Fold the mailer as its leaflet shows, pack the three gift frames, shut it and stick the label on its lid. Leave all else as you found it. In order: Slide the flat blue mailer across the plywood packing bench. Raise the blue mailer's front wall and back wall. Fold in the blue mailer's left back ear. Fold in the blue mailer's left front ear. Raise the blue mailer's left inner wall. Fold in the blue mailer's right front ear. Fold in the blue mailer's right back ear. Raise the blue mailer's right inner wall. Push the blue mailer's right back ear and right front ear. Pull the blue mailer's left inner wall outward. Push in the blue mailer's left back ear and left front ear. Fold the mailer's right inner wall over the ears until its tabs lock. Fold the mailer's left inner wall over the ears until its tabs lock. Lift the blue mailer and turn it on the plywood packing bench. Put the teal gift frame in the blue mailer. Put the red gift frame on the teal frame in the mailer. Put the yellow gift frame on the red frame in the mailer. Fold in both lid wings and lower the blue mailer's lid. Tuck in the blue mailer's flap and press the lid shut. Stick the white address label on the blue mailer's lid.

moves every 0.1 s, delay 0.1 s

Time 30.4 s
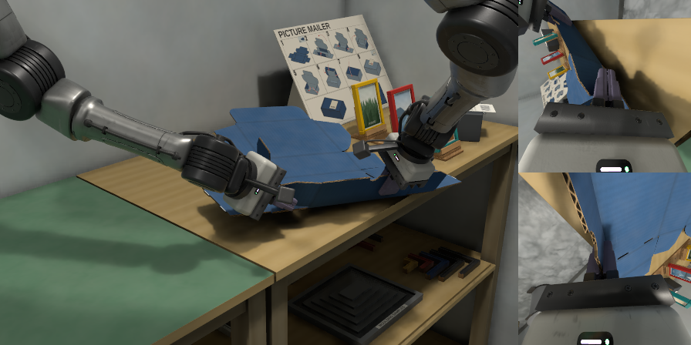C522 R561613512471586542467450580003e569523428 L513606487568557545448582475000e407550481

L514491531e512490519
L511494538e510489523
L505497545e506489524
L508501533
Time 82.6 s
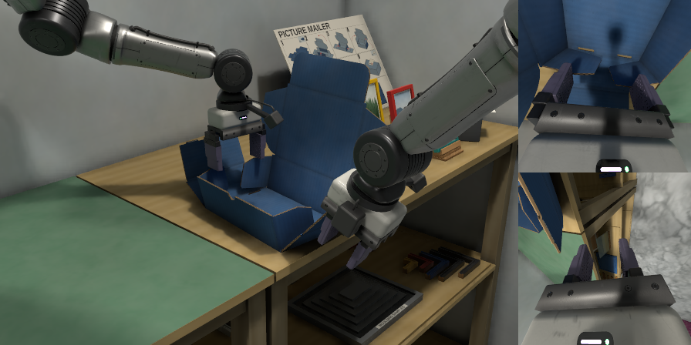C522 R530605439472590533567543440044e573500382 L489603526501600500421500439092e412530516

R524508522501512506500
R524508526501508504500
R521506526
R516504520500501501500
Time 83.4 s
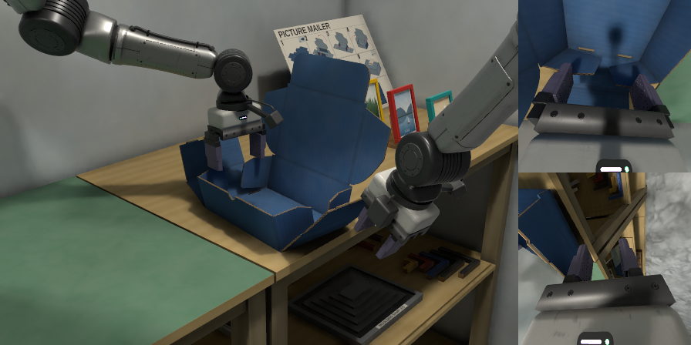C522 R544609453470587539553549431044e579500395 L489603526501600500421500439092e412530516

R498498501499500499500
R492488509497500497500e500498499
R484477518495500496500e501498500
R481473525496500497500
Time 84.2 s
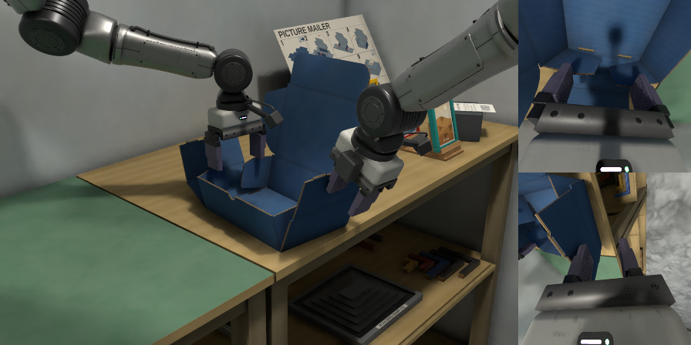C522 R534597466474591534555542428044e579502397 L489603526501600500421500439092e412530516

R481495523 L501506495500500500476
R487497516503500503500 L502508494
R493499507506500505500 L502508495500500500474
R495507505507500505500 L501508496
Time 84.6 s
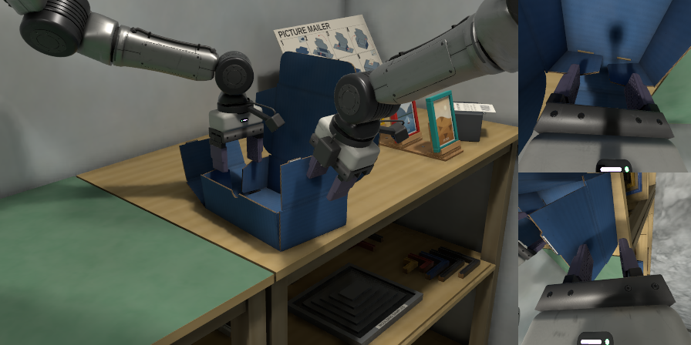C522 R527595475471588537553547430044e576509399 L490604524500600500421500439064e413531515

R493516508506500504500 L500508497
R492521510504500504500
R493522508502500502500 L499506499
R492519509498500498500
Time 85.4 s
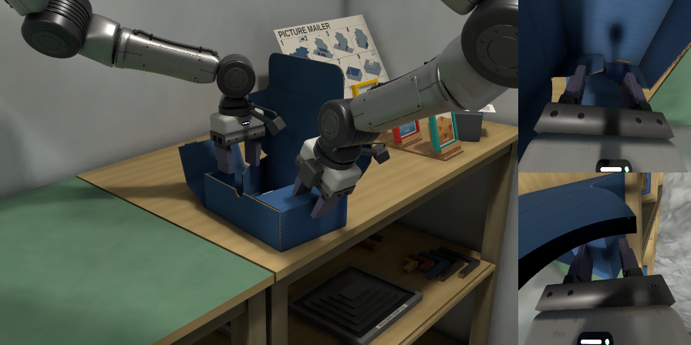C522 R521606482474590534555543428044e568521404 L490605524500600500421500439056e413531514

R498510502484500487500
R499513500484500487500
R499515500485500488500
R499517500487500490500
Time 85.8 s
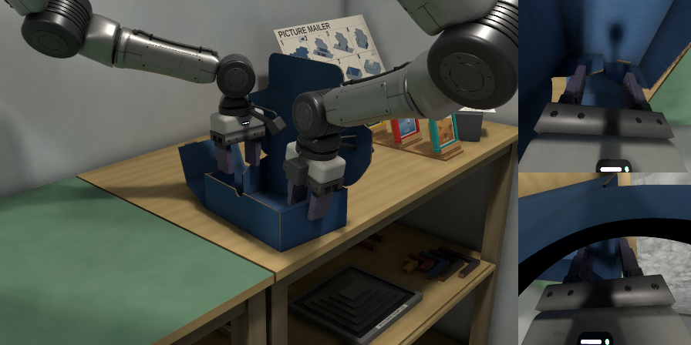C522 R520610484491599512560516422044e563529413 L490605524500600500421500439056e413531514

R499518500490500492500
R499519499494501495500
R499517499
R499512499
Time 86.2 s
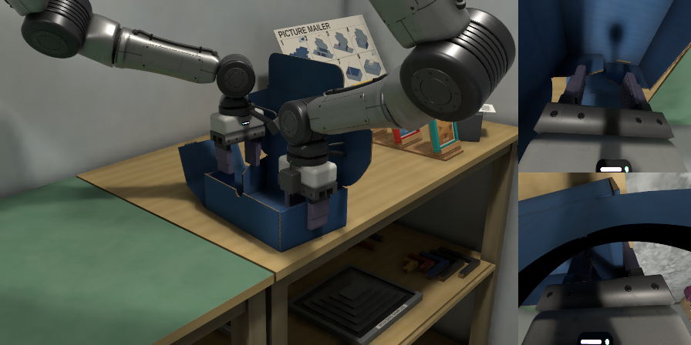C522 R520616484501600499561499421045e557535420 L490605524500600500421500439056e413531514

hold
hold
hold
R500501498501500501490
R501501497501500501490
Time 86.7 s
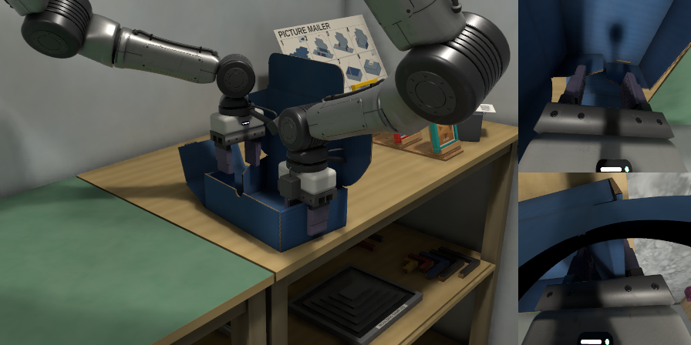C522 R520618484501600500561499421045e556536420 L490605524500600500421500439056e413531514

R502500495500500500490
R503499495500500500490e505495499
R503498495500500500490
R504498495500501500490
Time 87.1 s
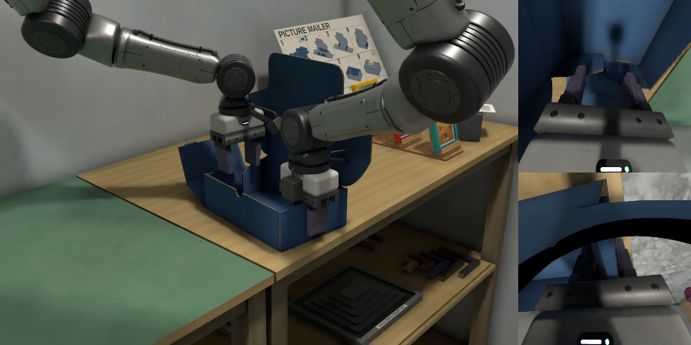C522 R521618483500600500561500421033e557535419 L490605524500600500420500439056e413531514

R504499495500501500490
R505499494499500499490
R504500494499500499490
R503500496499501499490
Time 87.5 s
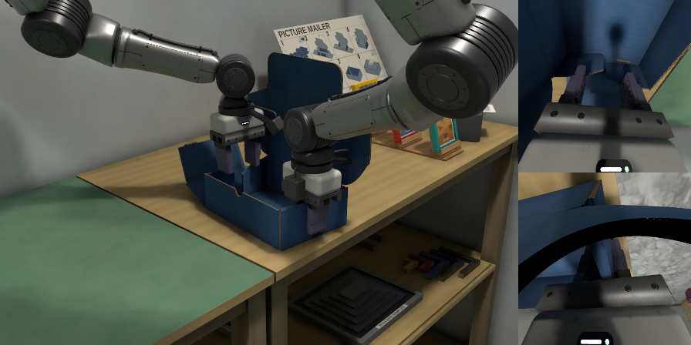C522 R522617481499600501561501421022e559533418 L490605524501600500420500439055e413531514

R502501497499501499490 L499506499
R502500498499500499491
R501500498499500499492
R500500500499501500494
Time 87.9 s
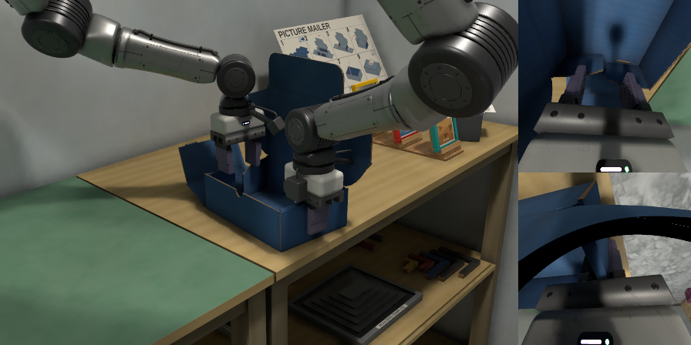C522 R523618480500600501561501421013e559533418 L490605524501600500420500439055e414531514

R499500501499500500495
R499500501500500500495
R499500501500500500495
hold
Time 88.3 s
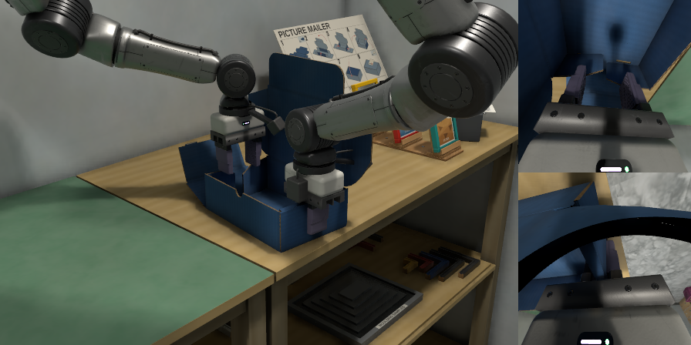C522 R523618480501600500561500421009e559533418 L490605524500600500420500439055e414531514

R499500501500500500506
R499504500
R500508500
R500512500
R500515500
R499514499500501501506
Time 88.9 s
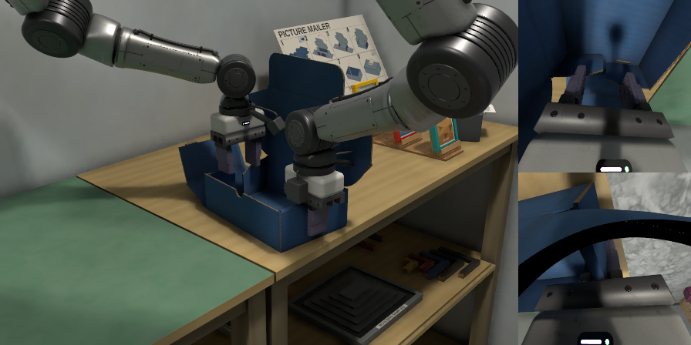C522 R523619480501600500561500421010e558533418 L490605524500600500420500439055e413531514

R499515499500501501518
R499515499
R500515499500500500500
hold
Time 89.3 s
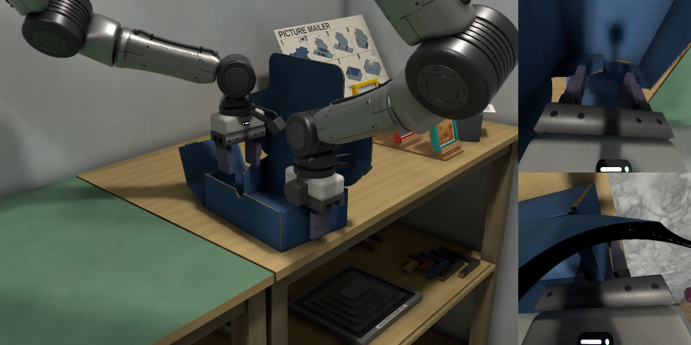C522 R523619480500600501561501421027e558534418 L490605524500600500420500439055e413531514

R500514498498500499500
R503513494493501495500
R506513491488501491500
R505513492490500493500
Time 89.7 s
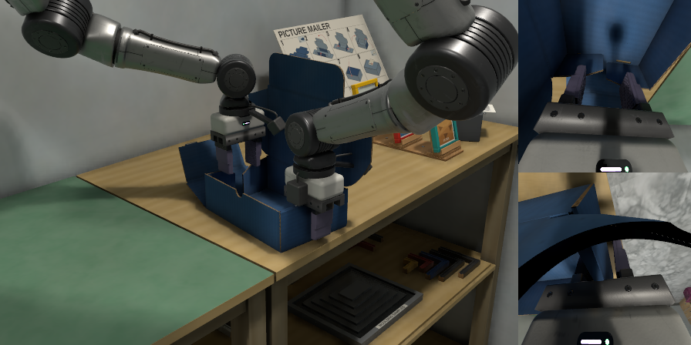C522 R524619480504600496561494421028e557535420 L490605524500600500420500439055e413531514

hold
hold
R501508497
R501504497
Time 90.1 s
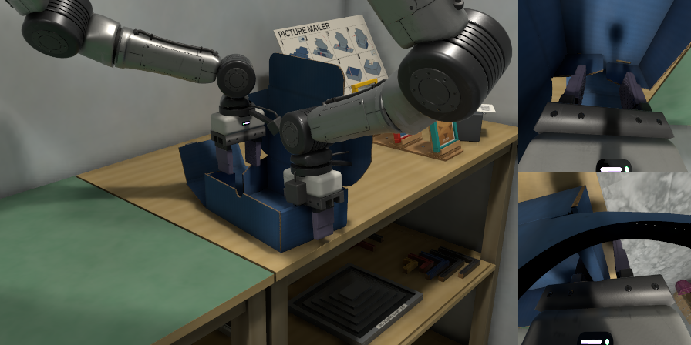C522 R524619479508599491561488421028e557535421 L490605524500600500420500439055e413531514

R501503497
hold
hold
R497505502505500504488 L498494499
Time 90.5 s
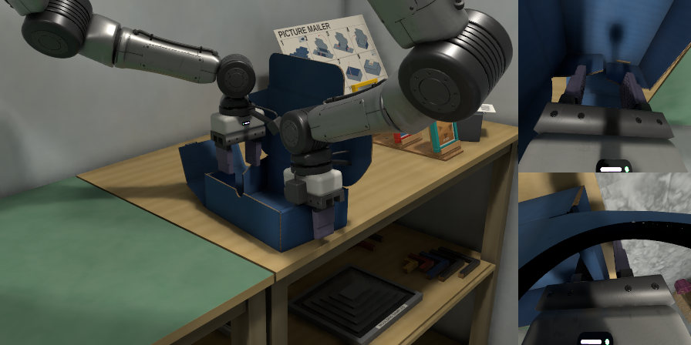C522 R524619479508599490560487421028e557535421 L490605524501600500420500439055e413531514

R495505505510500508500 L498484500500498500489
R496505503508500507500 L499481502500492500500
R498504501 L498486505500485500500
L497489505499481500500
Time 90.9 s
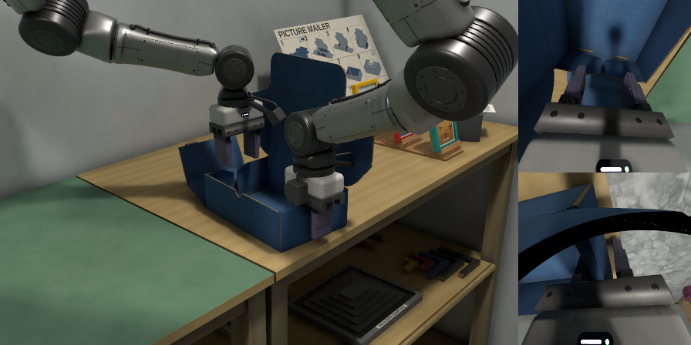C522 R523619480500600500561500421025e558534418 L489599524500600500425500433048e411530516

L497490504499480500500
L497490505500480500500
L497490505500480500500
L497490505500480501500
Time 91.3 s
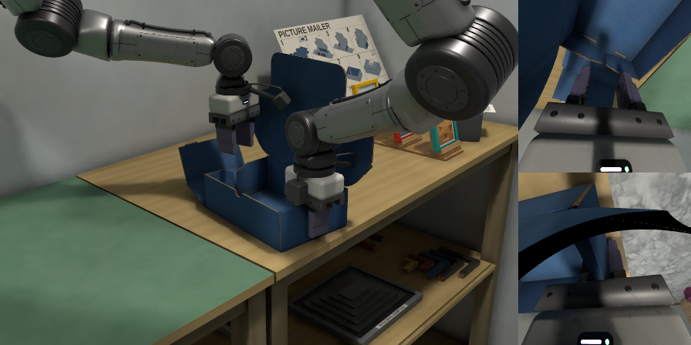C522 R523619480500600500561500421016e558534418 L489595526501600499445500417044e409531516

L497491506500480501500
L496493508499480500500
L494495509498481500500
R500504499500500500500 L494497511498481500500
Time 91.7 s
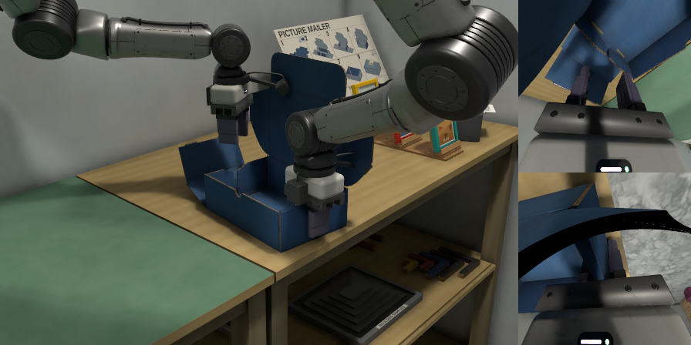C522 R523619480500600500561500421016e558534418 L487591529500600499472499404044e407532515

L493498512498480500500
L492499513498480500500
L492499513498481499500
L493498514497481499500
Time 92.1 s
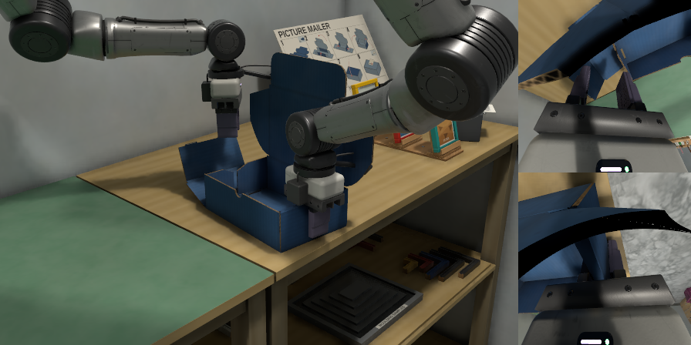C522 R523619480500600501561501421016e558534418 L484590534502600496504496400044e405533515

L493498514497481499500
L492499514497481500500
L490500516497481500500
L488501524495481498500
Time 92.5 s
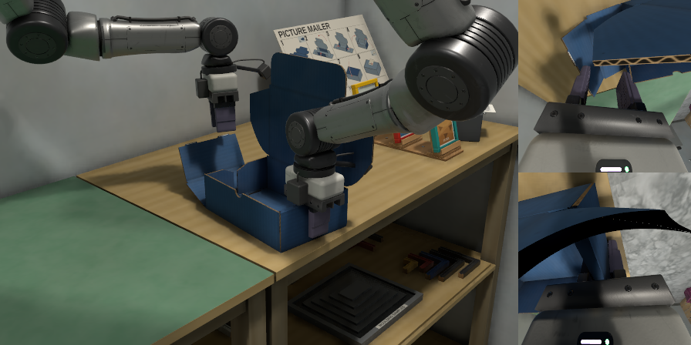C522 R523619480500600501561500421016e558534418 L481589540504600492531491405044e403533515

L485503532494482497500
L481506536492484496500
L480511534490486495500
L481521523488490493500
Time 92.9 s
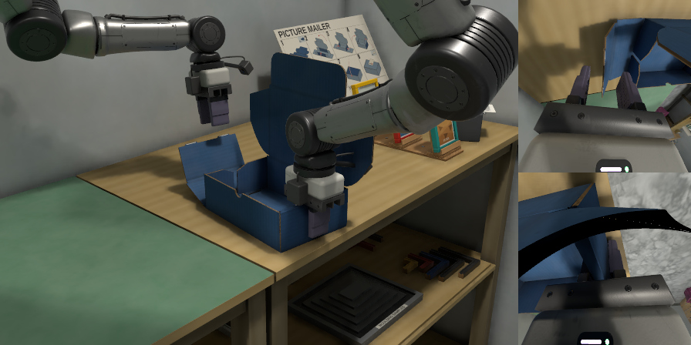C522 R523619480500600501561500421016e558534418 L476590552510598485551482416044e402532517

L484530509488494491500
L489539491488498490500
L493541480488499491500
L499534477491500493500
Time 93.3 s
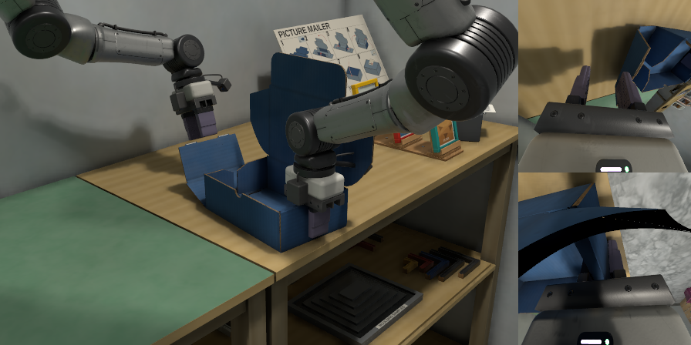C522 R523619480500600501561501421016e558534418 L469604555525591467555458428044e405533515

L501523482494500495500
L502512490
hold
L500500500500500500500
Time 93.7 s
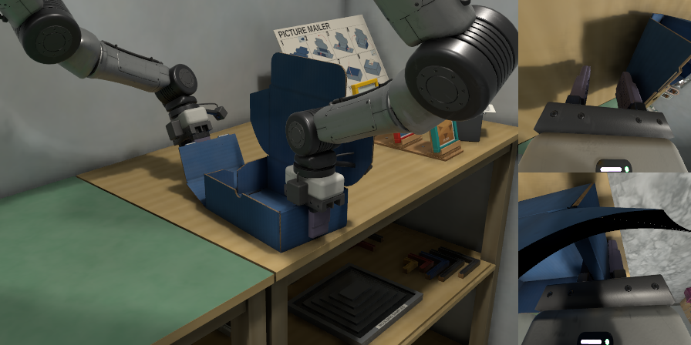C522 R523619480500600501561500421016e558534418 L469613549531586460553449432044e408533513

hold
L501499498
L509493489499500499500
L517488479
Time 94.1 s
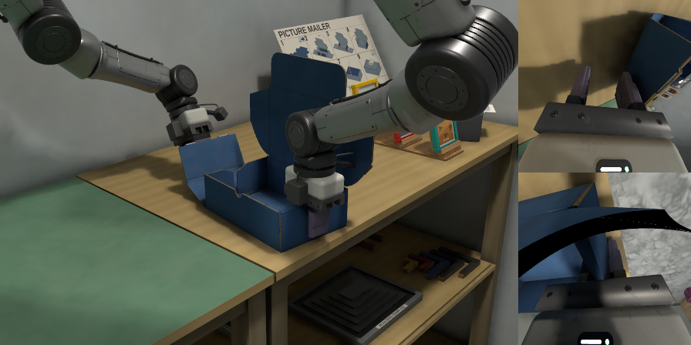C522 R523619480500600501561500421016e558534418 L470612548531586460553449432044e408534513

L520485477498500499500e492509491
L519486479498500499500e496506494
L518488480
L519491478
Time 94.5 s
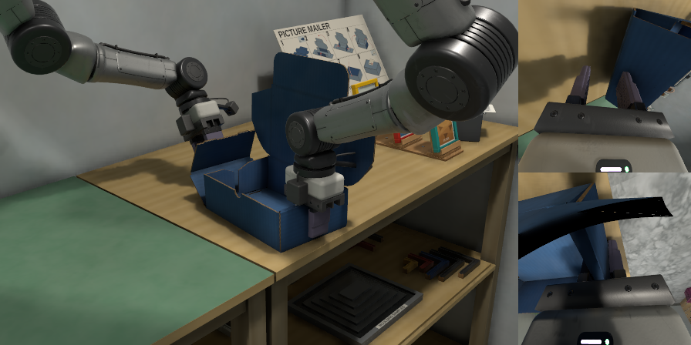C522 R523619480500600501561501421016e558534418 L477606540532585458552447433044e405537510

L518494478
L517496479
L516497481499500499500
L515499482
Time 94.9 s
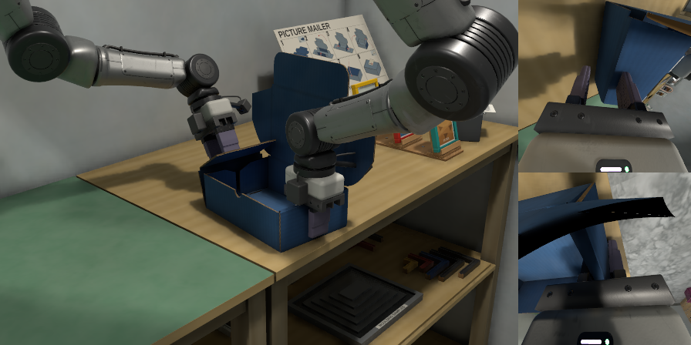C522 R523619480500600501561501421016e558534418 L484603530533584457551446433044e405539506

L514503483502500501500
L512508485505500504500
L507507490504500503500
hold
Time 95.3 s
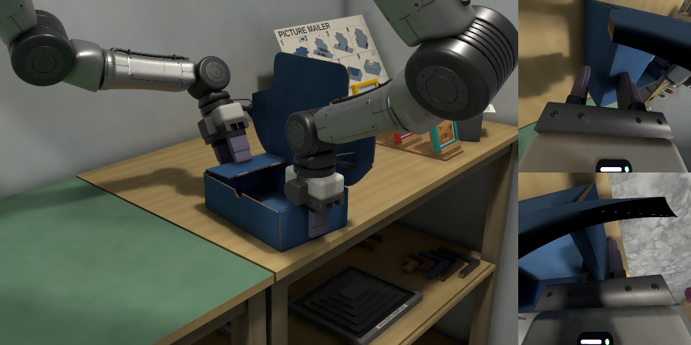C522 R523619480500600501561501421016e558534418 L490605524530587460553450431044e408541502

hold
hold
L502505495507500506500
L505508492513500511500
L505510492515500512500
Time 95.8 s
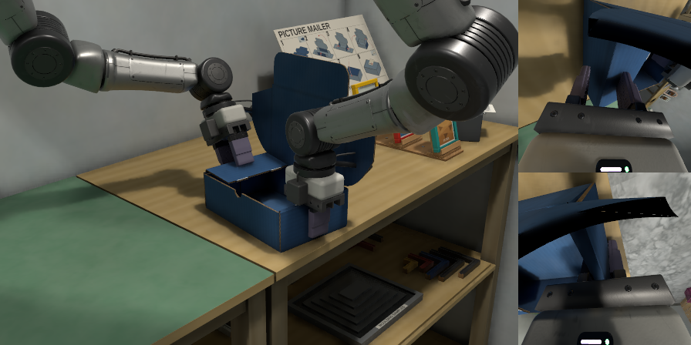C522 R523619480500600501561501421016e558534417 L490605524528589464554454429044e409541502

L501511497515500512500
L499513499515500512500
L500515499515500512500
L500516499513500511500
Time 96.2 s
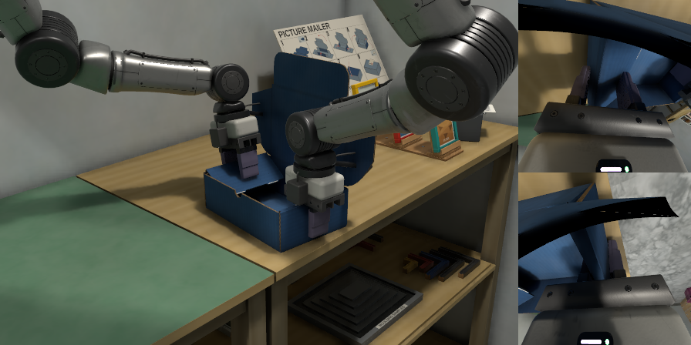C522 R523619480500600501561501421016e558534418 L491609522512598484560480422044e413541500

L499516500510500508500
L499516500506500504500
L499515499
L499509499
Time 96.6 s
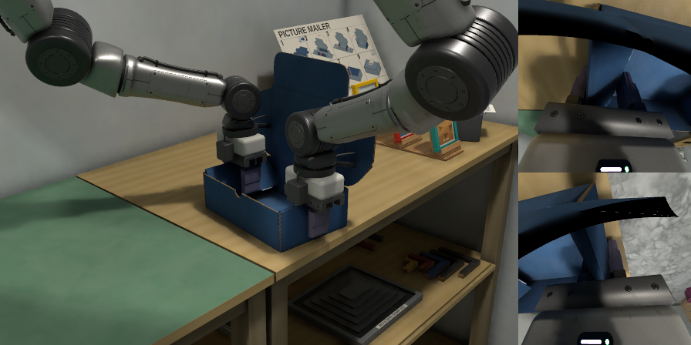C522 R523619480500600501561500421016e558534418 L492616522501600499561499420045e419540497

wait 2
L498503501500500500490
L498502502500500500490
L497502503499500500490
L495501505
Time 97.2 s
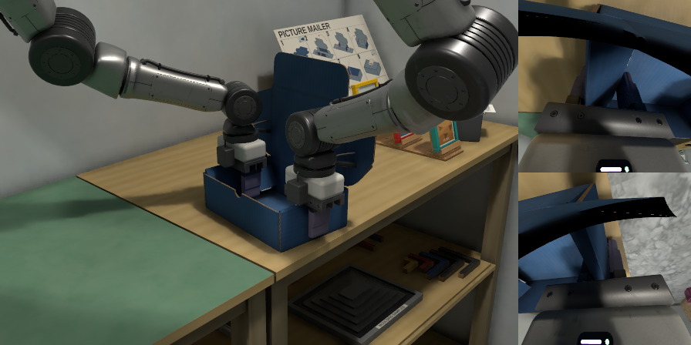C522 R523619480500600501561501421016e558534418 L491618522500600500561500420045e420539497

L494501507499499500490
L494500507499499499490
L494500507499500499490
L494500506499500500490
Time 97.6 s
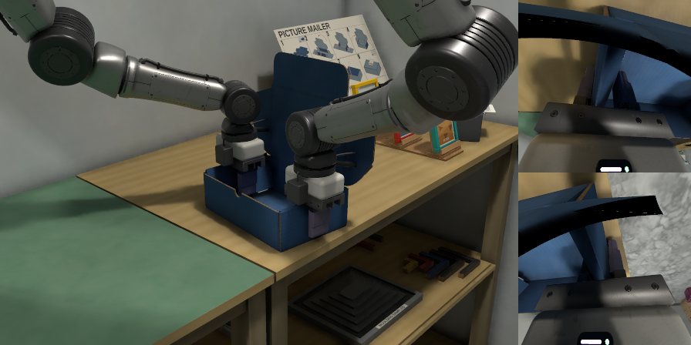C522 R523619480500600501561500421016e558534418 L490617523500600500561500421031e419539498

L495499505500500500490
L496499504500500500490
L497500503500500500490
L498500502500500500491
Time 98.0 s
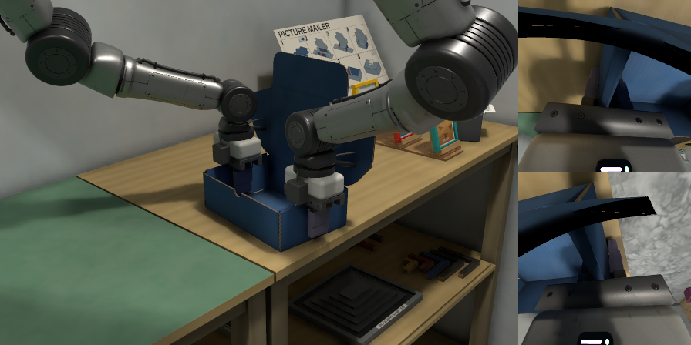C522 R523619481500600500561500421016e558534418 L489617524501600499561499420018e418540498

L499499501500500500492
L499499501500500500493
L500500500500500500494
L500500500500500500494
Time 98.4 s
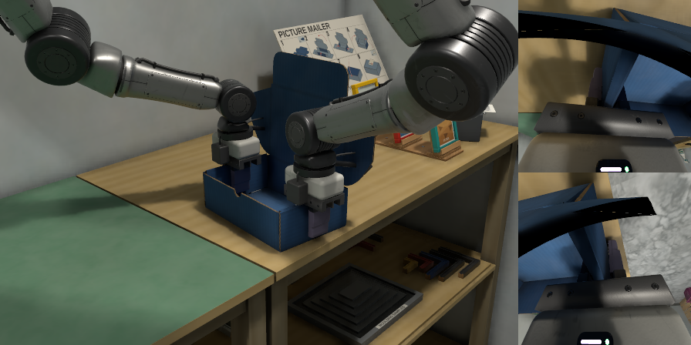C522 R523619481500600500561500421016e558534418 L489617525501600499561499421011e418540499

L501500499500500500528
L502501497
L504502495
L506503492
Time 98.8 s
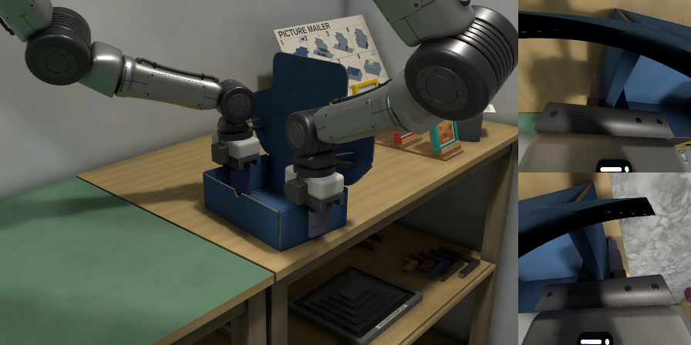C522 R523619481500600501561501421016e558534418 L489617525500600500561500421010e418539499

L505502493
hold
L501503497500500500462
L500502497
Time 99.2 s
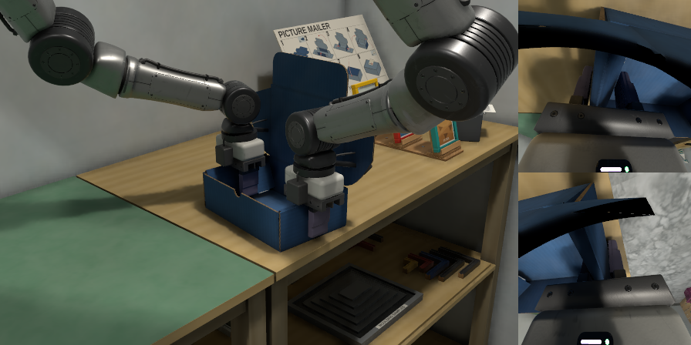C522 R523619481500600500561500421016e558534418 L491618523501600499561499421039e420539497

L500501498
L498501500
L497501501
L498500501
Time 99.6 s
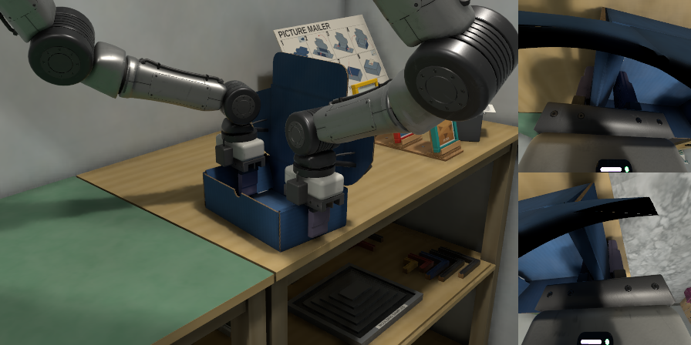C522 R523619481500600501561501421016e558534418 L490618523500600500561500421028e419539497

L499500500
L498499500
L499499500
hold
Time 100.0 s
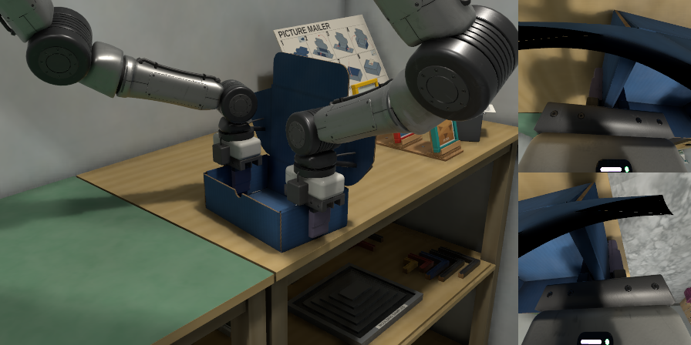C522 R523619480500600501561501421016e558534417 L489617525500600500561500421010e418540498

L499500500
L499499500
hold
hold
